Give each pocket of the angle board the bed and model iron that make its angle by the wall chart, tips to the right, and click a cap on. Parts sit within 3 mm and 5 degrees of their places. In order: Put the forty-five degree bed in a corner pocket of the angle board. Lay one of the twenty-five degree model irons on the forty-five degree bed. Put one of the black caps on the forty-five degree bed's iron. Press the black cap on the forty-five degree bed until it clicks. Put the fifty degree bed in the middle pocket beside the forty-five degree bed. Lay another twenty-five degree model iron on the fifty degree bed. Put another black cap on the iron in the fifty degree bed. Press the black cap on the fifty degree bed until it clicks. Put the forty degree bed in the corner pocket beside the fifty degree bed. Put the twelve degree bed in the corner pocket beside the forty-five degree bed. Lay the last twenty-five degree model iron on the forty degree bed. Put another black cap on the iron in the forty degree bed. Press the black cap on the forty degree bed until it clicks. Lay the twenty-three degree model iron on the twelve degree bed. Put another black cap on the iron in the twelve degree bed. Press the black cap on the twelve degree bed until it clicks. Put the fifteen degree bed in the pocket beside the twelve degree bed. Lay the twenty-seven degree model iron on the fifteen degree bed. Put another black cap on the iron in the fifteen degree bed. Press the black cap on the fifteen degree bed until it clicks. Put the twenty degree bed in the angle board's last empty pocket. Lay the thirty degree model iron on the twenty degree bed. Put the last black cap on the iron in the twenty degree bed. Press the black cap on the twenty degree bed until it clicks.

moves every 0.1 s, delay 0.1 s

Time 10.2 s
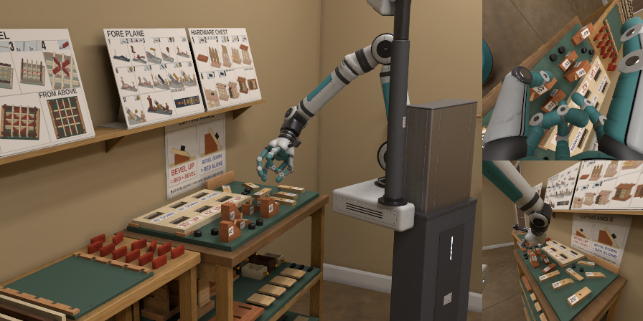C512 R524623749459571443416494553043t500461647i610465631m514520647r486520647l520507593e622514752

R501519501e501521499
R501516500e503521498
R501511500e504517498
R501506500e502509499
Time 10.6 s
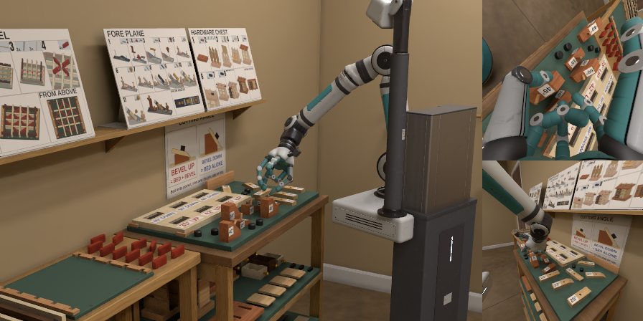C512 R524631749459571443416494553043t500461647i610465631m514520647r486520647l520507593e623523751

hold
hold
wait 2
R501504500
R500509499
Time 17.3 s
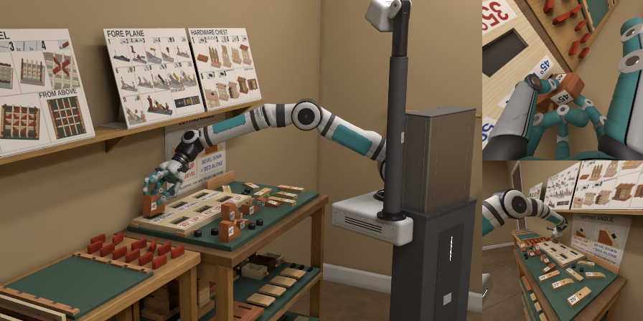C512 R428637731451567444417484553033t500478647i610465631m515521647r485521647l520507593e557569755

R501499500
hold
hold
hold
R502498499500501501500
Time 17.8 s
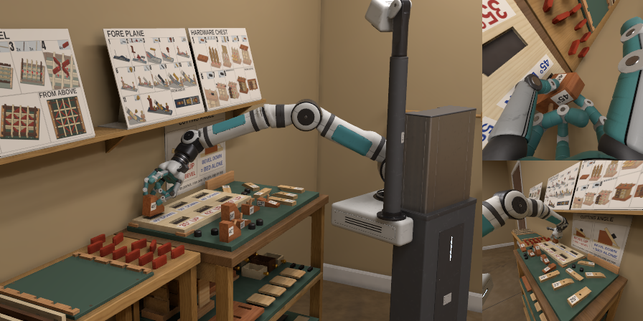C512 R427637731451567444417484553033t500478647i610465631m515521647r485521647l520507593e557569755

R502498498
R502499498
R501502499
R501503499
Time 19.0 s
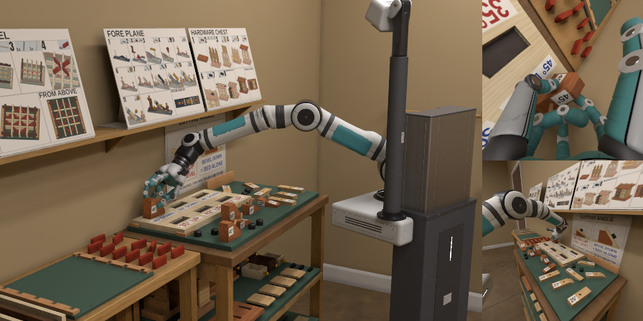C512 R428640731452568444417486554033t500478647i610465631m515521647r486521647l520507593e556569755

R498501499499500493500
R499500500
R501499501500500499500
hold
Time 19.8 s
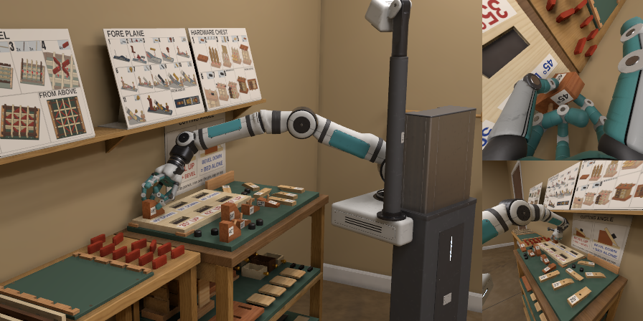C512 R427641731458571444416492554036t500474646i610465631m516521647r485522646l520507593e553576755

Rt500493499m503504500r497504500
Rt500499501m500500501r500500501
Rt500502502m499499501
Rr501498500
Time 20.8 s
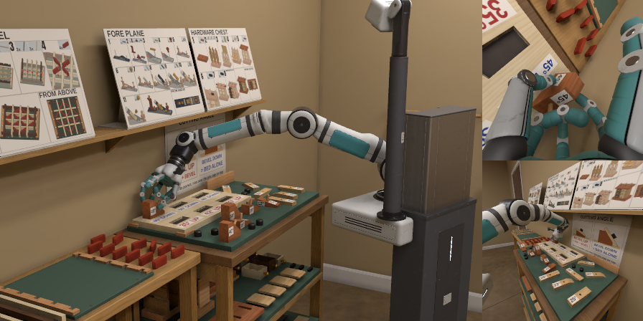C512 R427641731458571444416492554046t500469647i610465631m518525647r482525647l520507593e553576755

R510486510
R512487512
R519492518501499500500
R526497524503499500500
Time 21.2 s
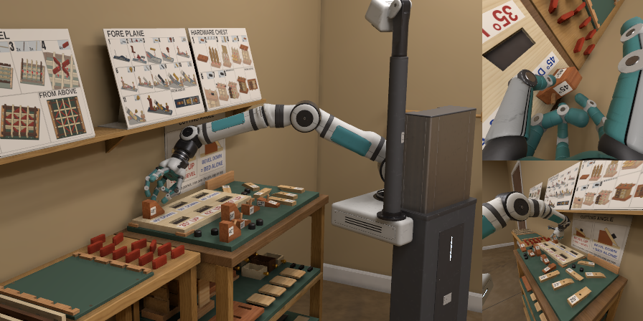C512 R431636735457571444416492554046t500469647i610465631m518525647r482525647l520507593e556571757

R533501530504500500500
R538503535505500500500
R541504537506500499500
R542505537506500498500
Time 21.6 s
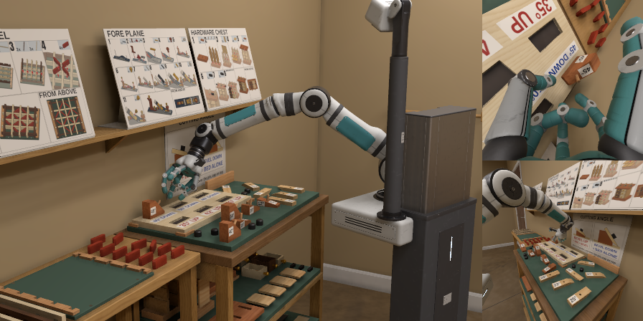C512 R445637749457574448416488553046t500469647i610465631m518525647r482525647l520507593e565559761

R542505536506499496500
R542503536507499495500
R542502535508499493500
R542501535509499491500
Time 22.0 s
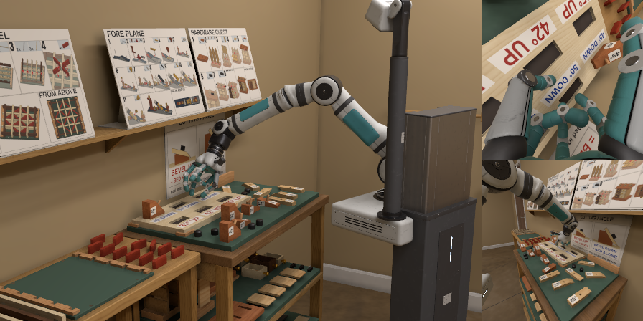C512 R462640765461581455415488551046t500469647i610465631m518525647r482525647l520507593e575549765

R542501535509499490500
R543501535509499490500
R543501535510499490500
R543500535510500490500
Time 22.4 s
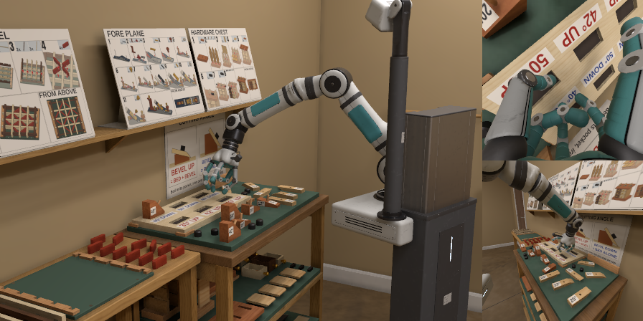C512 R480641781473590466413492549046t500469647i610465631m518525647r482525647l520507593e583543767

R542500534510500491500
R543501534511499491500
R543503534511499490500
R543504533511499490500
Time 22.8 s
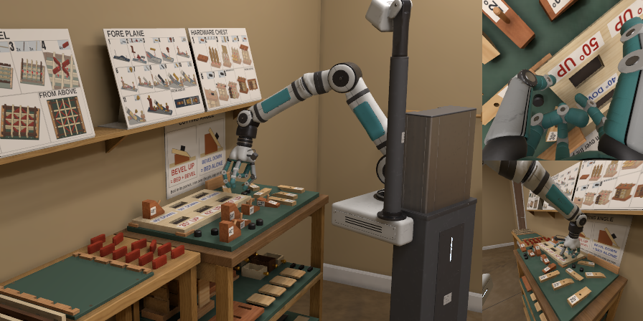C512 R498642796485597480412496547046t500469647i610465631m518525647r482525647l520507593e590539768

R541505533510499491500
R538505530509499492500
R531505525508499493500
R524505519506499494500
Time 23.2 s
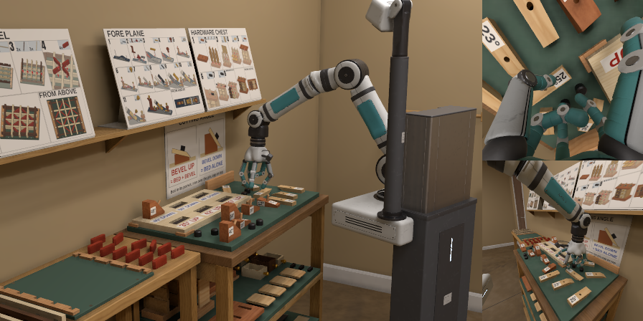C512 R515645809497600493411500546046t500469647i610465631m518525647r482525647l520507593e596536768

R516505514505500496500
R511504509503500497500
R506503504
R504502502
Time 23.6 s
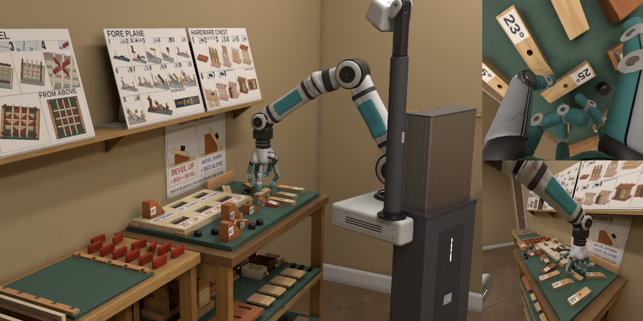C512 R521647815502600498411503545046t500469647i610465631m518525647r482525647l520507593e597536769

R502501501501500500500
hold
hold
hold
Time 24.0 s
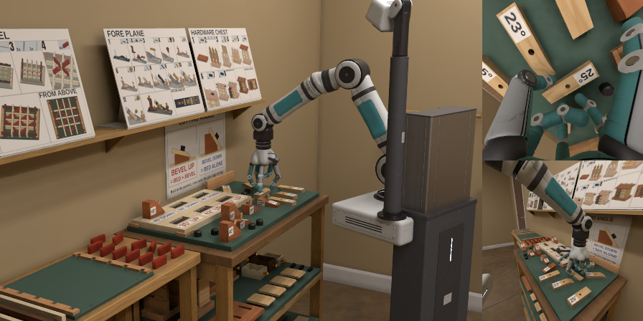C512 R522648815502600499411502545046t500469647i610465631m518525647r482525647l520507593e597536769

hold
R500504499
R500509499
R501510498500499500500
R503506498
R503502499
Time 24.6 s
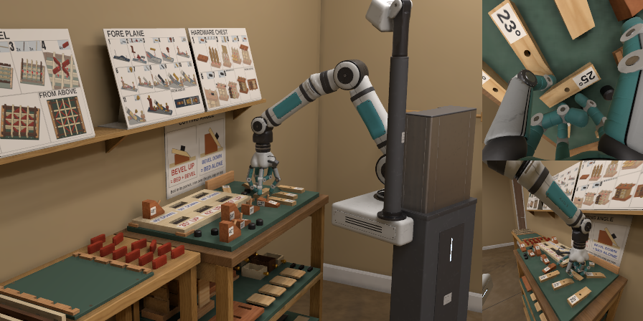C512 R521651815502600499411503545046t500469647i610465631m518525647r482525647l520507593e595537770

hold
hold
hold
Rt500511501
hold
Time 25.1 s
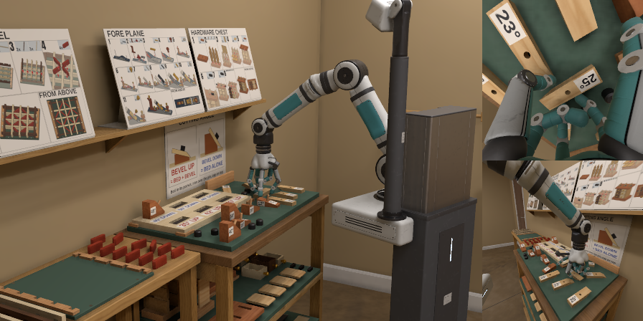C512 R522652815502600499410503545046t500469647i610465631m518525647r482525647l520507593e595537770

Rt500512500
Rt500507499
hold
Rt500506499
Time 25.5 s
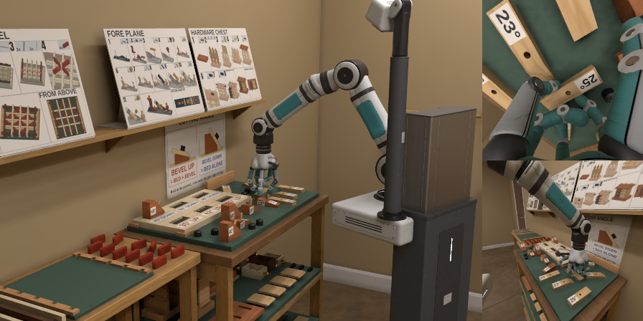C512 R522652815502600499410503544038t500481647i610465631m518525647r482525647l520507593e595537770

Rt500507498m500499499r500499499
Rt500509497m500498499r501498499
Rt500509496m500496498r501496498
Rt500508495m500495497r501494498
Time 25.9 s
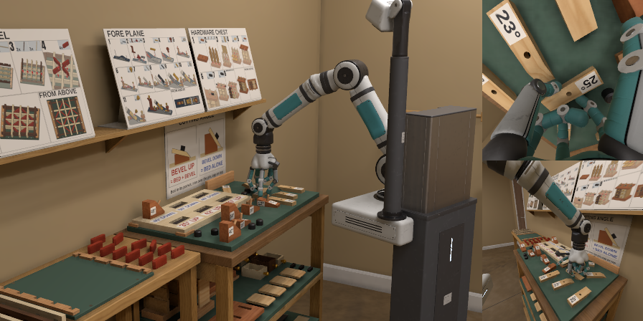C512 R522652815502600499410503544037t500485647i610465631m518527647r482527647l520507593e595537770

Rt500506495m500493497r501492498
hold
hold
R502496499
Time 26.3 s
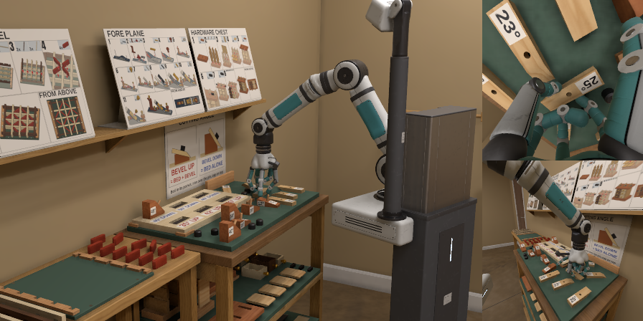C512 R522652815502600499410503544037t500484646i610465631m518526646r482526647l520507593e595537770

R502493499
R501489500
R501487500
R501488500
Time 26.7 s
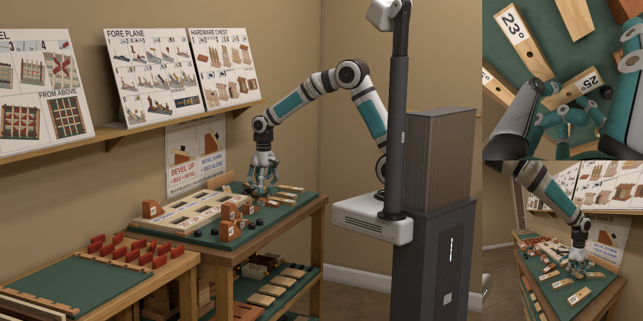C512 R522649814502600499410502544036t500484646i610465631m518525646r482526647l520507593e596536769

R501490500500500501500
R501493500
hold
hold
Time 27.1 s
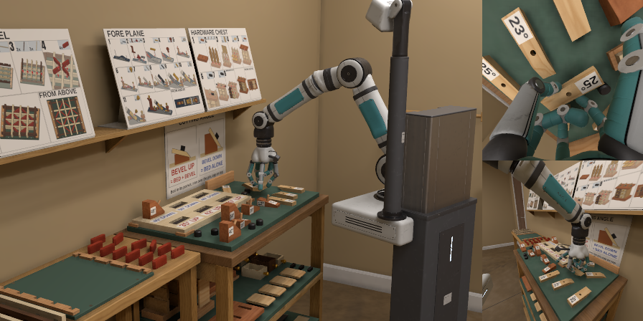C512 R522645814502600499410502545036t500484646i610465631m518525646r482526647l520507593e598535768

hold
R497497496
R490494490498500501500
R481494482495501503500
R475495476493501505500
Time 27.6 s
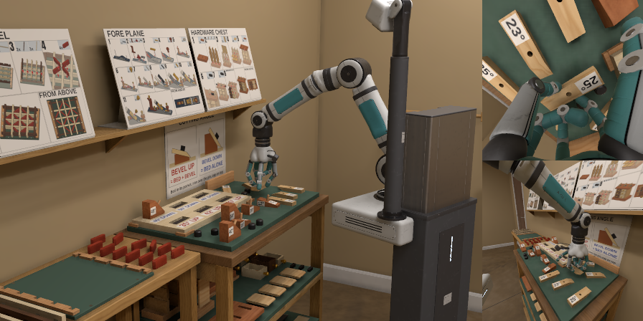C512 R520644812501600498410502544036t500484646i610465631m518525646r482526647l520507593e597535768

R469496470491501507500
R464496466489501508500
R462494465488501508500
R462493465488501508500
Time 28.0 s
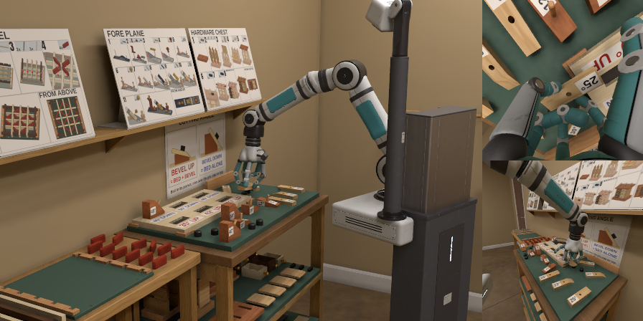C512 R506643800493599486411500546036t500484646i610465631m518525646r482526647l520507593e593537767

R461493465488501508500
R460493465488501508500
R460494466488501508500
R461496466489501509500
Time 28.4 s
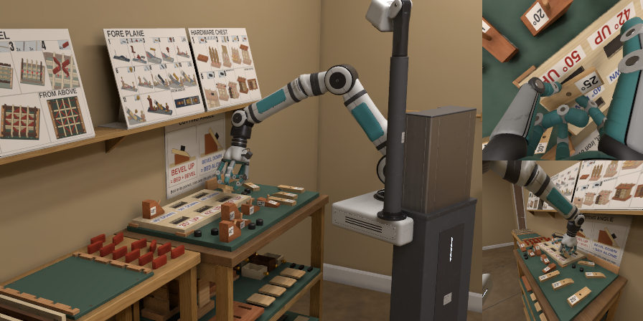C512 R489640784482594469412499547036t500484646i610465631m518525646r482526647l520507593e586541767

R460499466489501509500
R459500467489502508500
R459501467489501507500
R459499468490501507500
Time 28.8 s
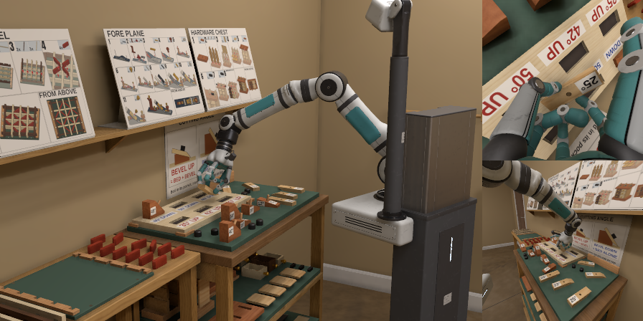C512 R471640769472585455413497549036t500484646i610465631m518525646r482526647l520507593e578547766

R458498468492500506500
R457497469493500504500
R458497471494500502500
R461496474495500501500
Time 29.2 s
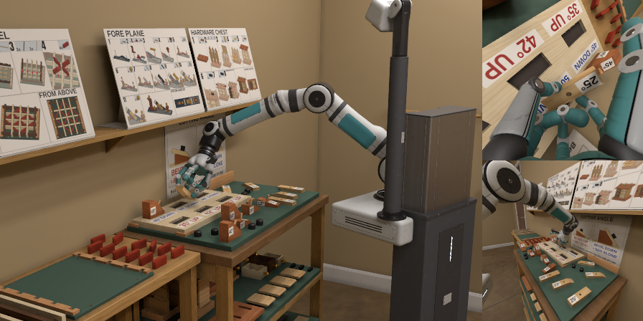C512 R452639755467577445413498550036t500484646i610465631m518525646r482526647l520507593e567557765

R469496478497500501500
R477497483498500501500
R485497489498500501500
R490498493
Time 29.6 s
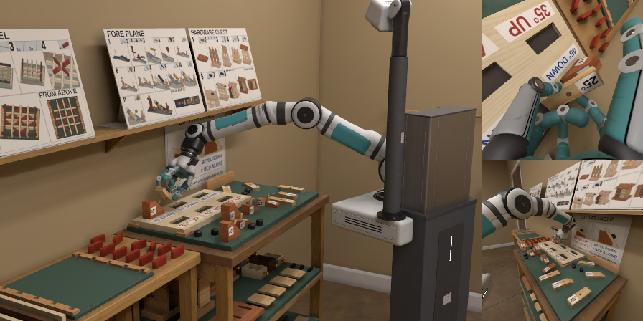C512 R438638745467574442413500549036t500484646i610465631m518525646r482526647l520507593e557570762

R495498495
R498499497
R500499499
hold
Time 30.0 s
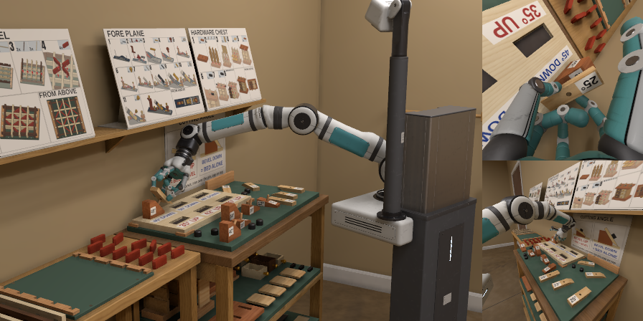C512 R435638743467573441413500549036t500484646i610465631m518525646r482526647l520507593e555574762

hold
R501499500
hold
hold
hold
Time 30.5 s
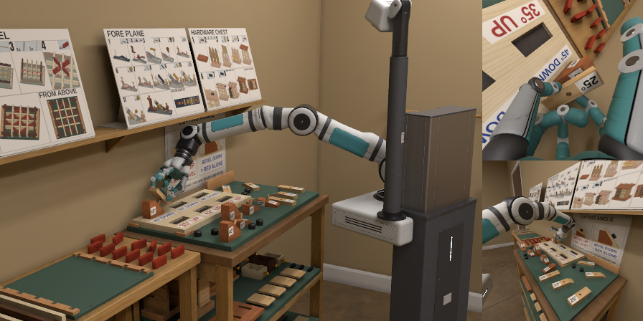C512 R435639743467573441413500549036t500484646i610465631m518525646r482526647l520507593e555574762

hold
hold
R502498500
R502497500
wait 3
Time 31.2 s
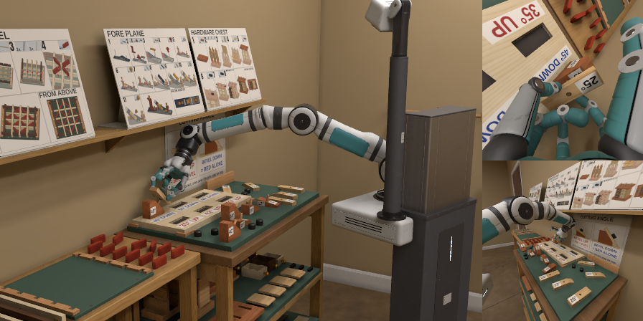C512 R435638743467573441413500549036t500484646i610465631m518525646r482526647l520507593e555574762

hold
R501500500
R500501499
R500501498
R500501497
R501501497
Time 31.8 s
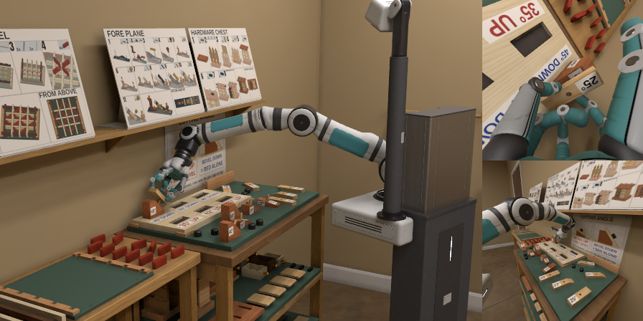C512 R434639742467573441413500549036t500484646i610465631m518525646r482526647l520507593e554575761

R501501498
hold
hold
hold
R500501497
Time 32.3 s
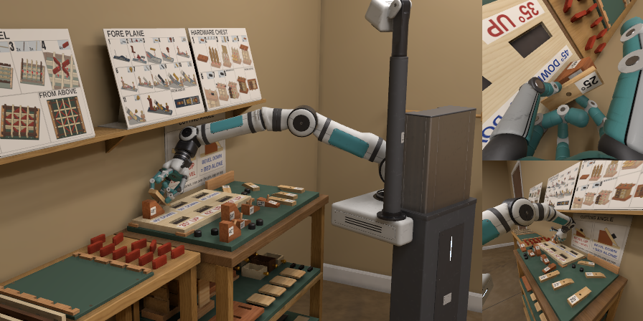C512 R434640742467573441413500549036t500484646i610465631m518525646r482526647l520507593e554575761

R499504495
R498505494
R499505495
R500503496
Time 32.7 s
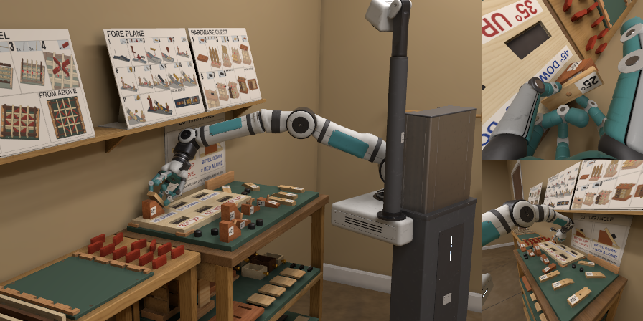C512 R433642740467573441413500549036t500484646i610465631m518525646r482526647l520507593e553577760

R500501497
hold
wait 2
Rt500489499m504506500r496506500
Rt500491498m505507500r495507500
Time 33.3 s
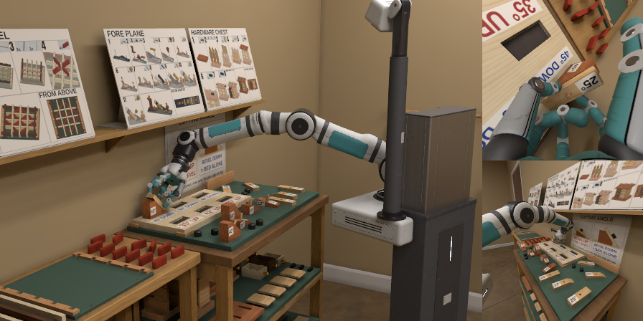C512 R432643739467573441413500549036t500484646i610465631m518525646r482526647l520507593e553578760

Rt500491498
Rt500492500r497504500
Rt500496502m500500501r500499500
Rm499498501
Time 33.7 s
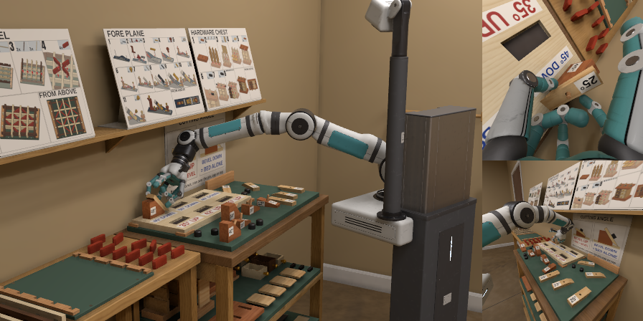C512 R432643739467573441413500549054t500474644i610465631m523532646r478532647l520507593e553578760

Rt500500502m498498501
hold
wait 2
R503494503
R506490507
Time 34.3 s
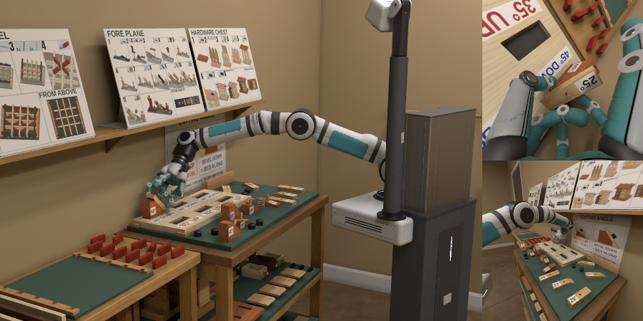C512 R432643739467573441413500549052t500471646i610465631m521530647r478530647l520507593e553578760

R511486506500503500500
R515486501500506499500
R522487492500510498500
R528490485500513497500
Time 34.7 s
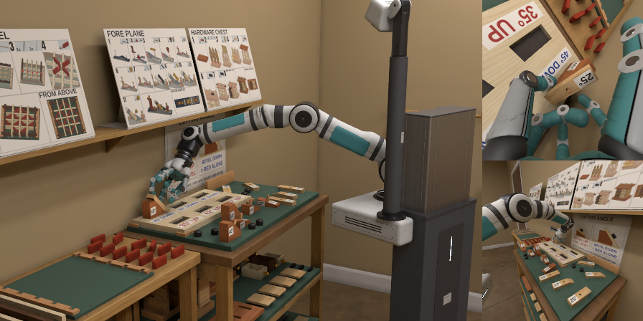C512 R436638741464573442415501553052t500471646i610465631m521530647r478530647l520507593e557570760

R533490478501516496500
R537492471501519493500
R539494465502520489500
R536497461505519484500
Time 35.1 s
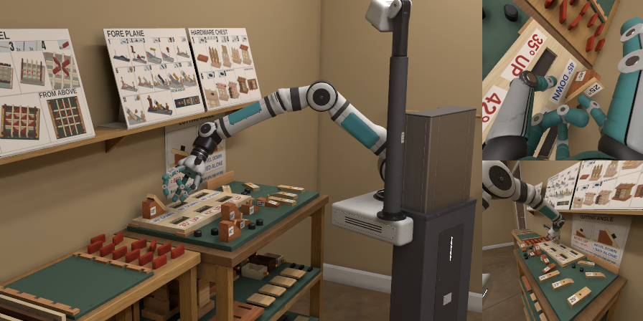C512 R449635732457576452430505571052t500471646i610465631m521530647r478530647l520507593e571550753

R532500459507517480500
R528502459508515478500
R527504462508516478500
R526507466509518479500
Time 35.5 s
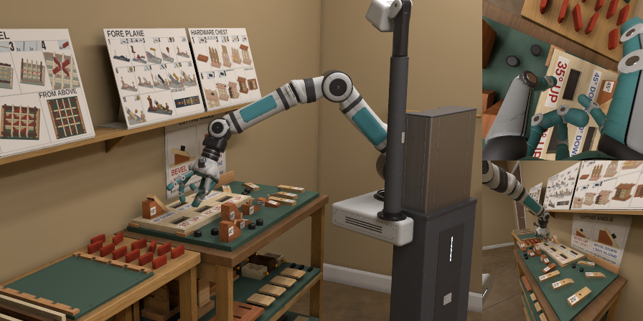C512 R463635716469590469453513587052t500471646i610465631m521530647r478530647l520507593e578544743

R525510471510519482500
R524513476510519484500
R522514481509517487500
R518514486508514490500
